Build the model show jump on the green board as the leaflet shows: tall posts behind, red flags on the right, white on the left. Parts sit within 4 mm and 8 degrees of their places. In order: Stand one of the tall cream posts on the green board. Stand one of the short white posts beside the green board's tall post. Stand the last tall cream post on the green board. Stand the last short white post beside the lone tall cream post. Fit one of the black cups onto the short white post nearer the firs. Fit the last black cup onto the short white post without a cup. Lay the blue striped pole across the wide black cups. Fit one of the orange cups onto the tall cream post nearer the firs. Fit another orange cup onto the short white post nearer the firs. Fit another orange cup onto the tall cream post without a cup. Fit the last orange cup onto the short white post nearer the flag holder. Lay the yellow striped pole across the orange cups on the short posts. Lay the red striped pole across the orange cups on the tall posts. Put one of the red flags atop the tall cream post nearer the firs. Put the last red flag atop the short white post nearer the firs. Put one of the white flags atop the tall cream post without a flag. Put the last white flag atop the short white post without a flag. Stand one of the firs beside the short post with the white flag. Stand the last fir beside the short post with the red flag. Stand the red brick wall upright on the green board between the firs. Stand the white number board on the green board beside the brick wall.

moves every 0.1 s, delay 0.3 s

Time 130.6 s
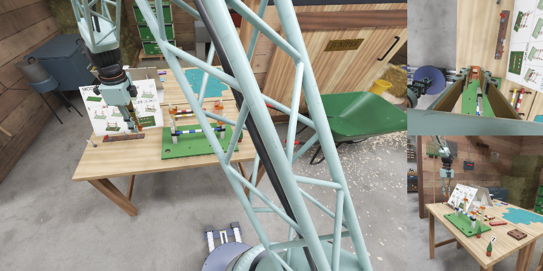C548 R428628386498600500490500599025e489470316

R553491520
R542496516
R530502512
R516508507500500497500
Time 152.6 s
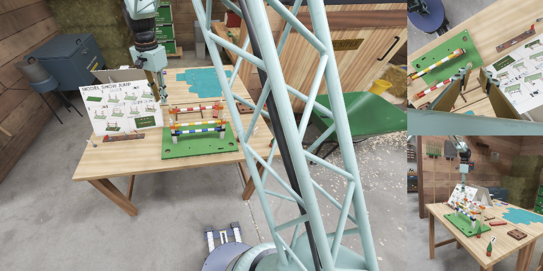C548 R441617417501600500407501536031e495476330

R462520494500470501500
R463523495500470502500
R464528494500470502500
R466532495501471502500
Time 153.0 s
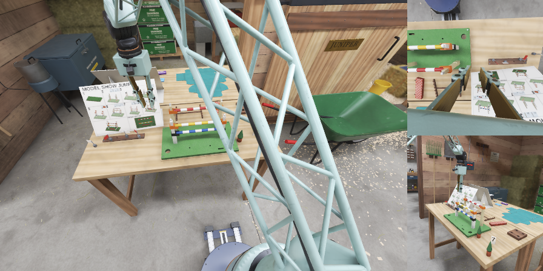C548 R422624414501600500401501486031e484483332

R469538495501472501500
R473543496500472501500
R478547498500475501500
R485548498501479502500
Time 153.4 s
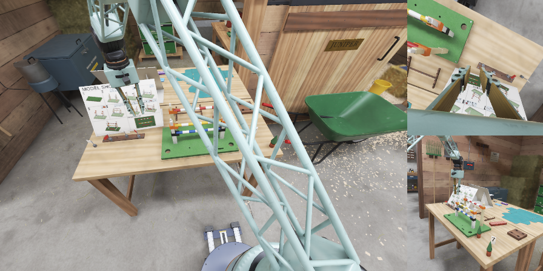C548 R409635412501600500413501450031e473493334

R491542498501485502500
R497531499501492502500
R500519500
R501508500
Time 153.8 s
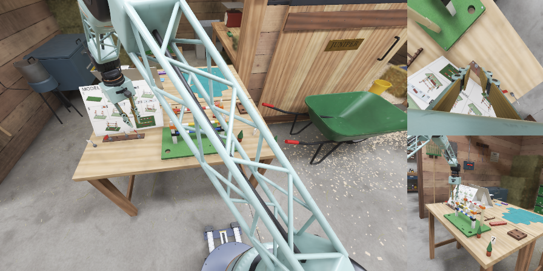C548 R401656411501600500437500422031e465504339

hold
hold
hold
hold
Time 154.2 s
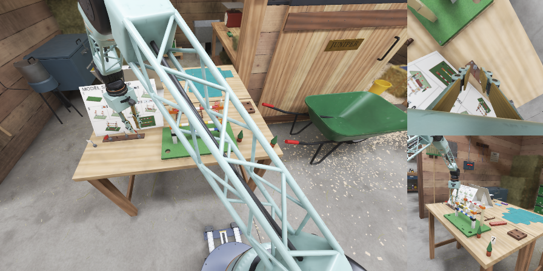C548 R401662411500600500439500421031e464506340

R500507500500501500500
R500515500500502500500
R500524501
R500527500500501500500
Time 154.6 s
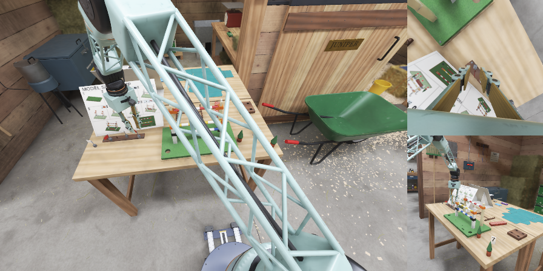C548 R400662411500600501439500421031e464507340

R500526500
R500522500
R500515500
R500511500500500500476
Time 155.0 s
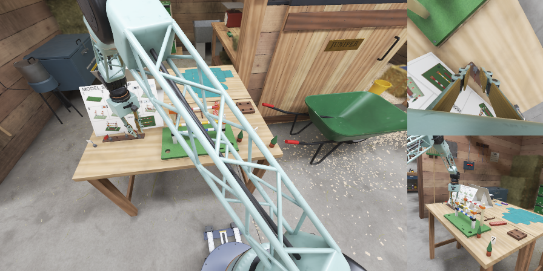C548 R401674411500600500437500422031e461513343

R500506500
hold
hold
hold
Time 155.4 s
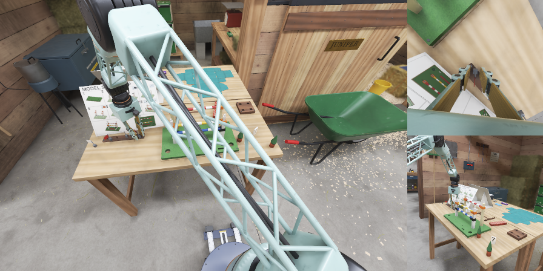C548 R401678411500600500437500422026e460516344

hold
R500499500
R500492500
R501485500
R507478501500501500500
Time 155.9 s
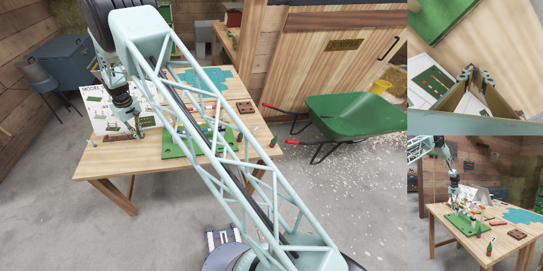C548 R401678411500600500437500422013e460516344

R516477503500503500500
R529474508499508500500
R539470513499514500500
R544471519499520499500
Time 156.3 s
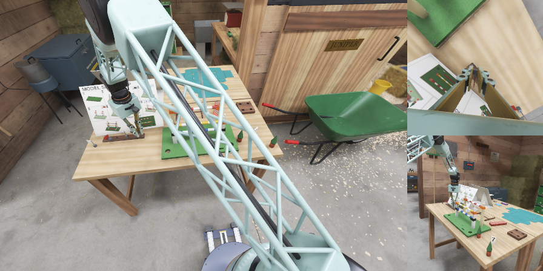C548 R404670411500600501436501423013e464510343

R545472522499524499500
R544475525499526499500
R543476526499526499500
R540477526500527499500
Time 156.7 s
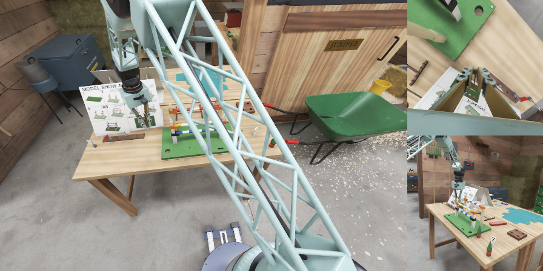C548 R423657420499600500415499447013e477499344

R540480524500528498500
R540480522500528498500
R540480520500528499500
R541480517500529499500
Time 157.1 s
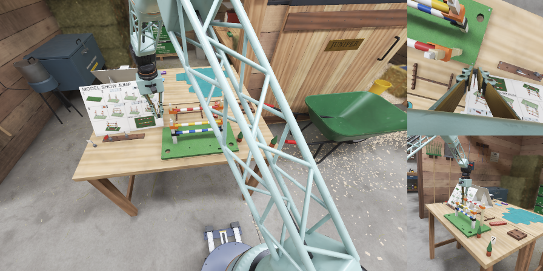C548 R438648429499600500402499480013e489494347

R542480514500529499500
R543480509500529499500
R543481505500529499500
R544481502500528499500
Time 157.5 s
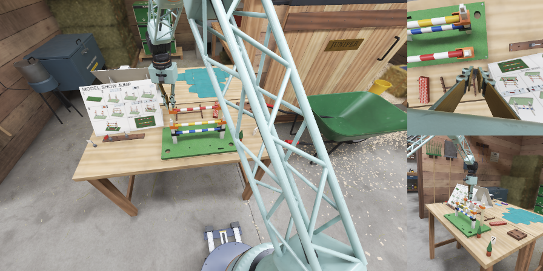C548 R456640437499600500403499523013e500489348

R545481498499528499500
R545481494499528499500
R546482491499528498500
R547482489499528498500
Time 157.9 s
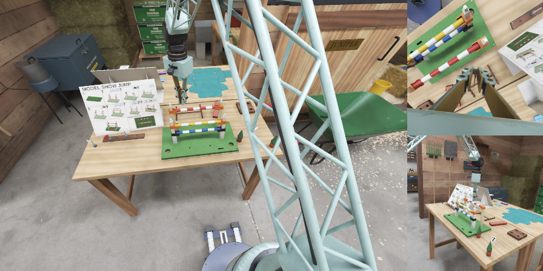C548 R477630437498600501424498565013e512481346

R549482487499527499500
R551481487499525499500
R552481489499524499500
R552483492498521498500
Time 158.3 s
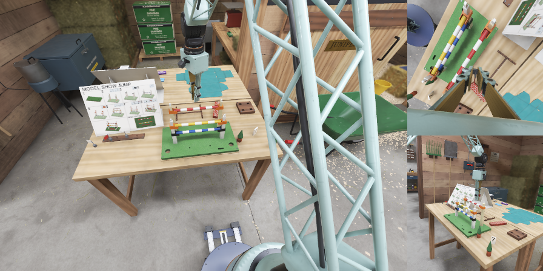C548 R495624433499600501452498588013e524472339

R551486495498518498500
R543491499499511498500
R532497501499505499500
R516505502
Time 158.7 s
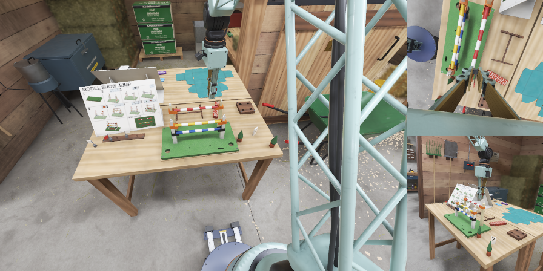C548 R519616429499600501484499599013e536466333

R505510501
R500508500500500498500
hold
hold
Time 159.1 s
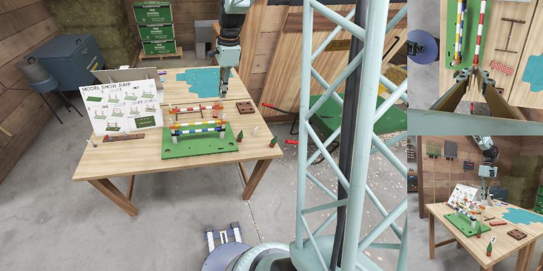C548 R525618430499600499487500599013e540466334

hold
hold
hold
R499500501
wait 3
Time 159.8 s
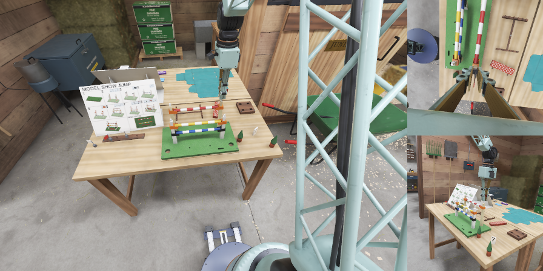C548 R525618430500600500487500599013e540466334

R500501499
R501502499
R501503499
R500503500
R500505500
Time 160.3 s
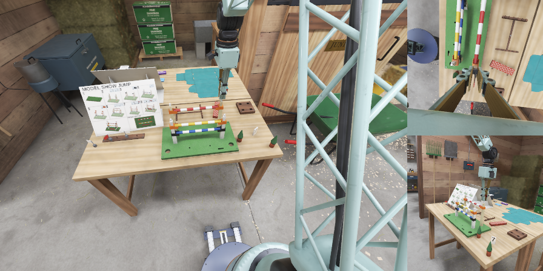C548 R525618430500600500487500599013e540466334

R500506500
R500509500
R500511500
R500512500500500500500
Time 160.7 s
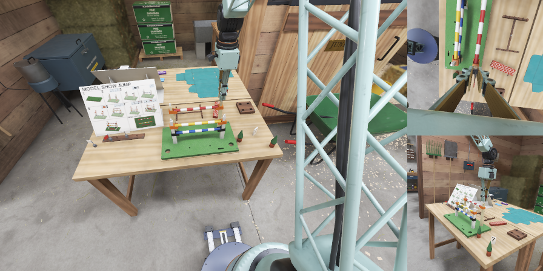C548 R525620430500600500487500599013e540467335

hold
hold
R500506499
R500500499
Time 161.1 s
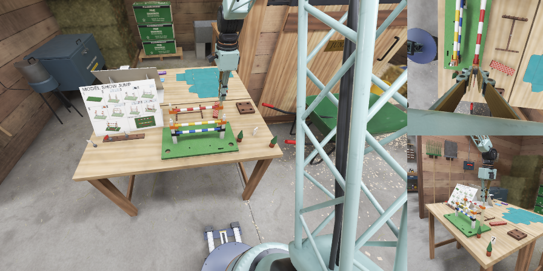C548 R525620430500600501487499599013e540467335

R500495499
R500490499
hold
R500499500
